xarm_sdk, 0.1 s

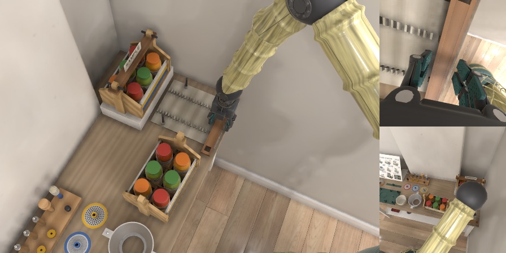R 625 -434 819, 0 0 -100, -100 -4 0, 55. Camera 497 171 2003, 17 -40 -90, -89 -46 4
arm.set_servo_cartesian([625.4, -433.7, 819.5, 179.9, 0.0, -87.5])
arm.set_gripper_position(415)

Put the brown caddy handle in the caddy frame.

arm.set_servo_cartesian([626.6, -433.9, 809.9, 180.1, 0.0, -87.6])
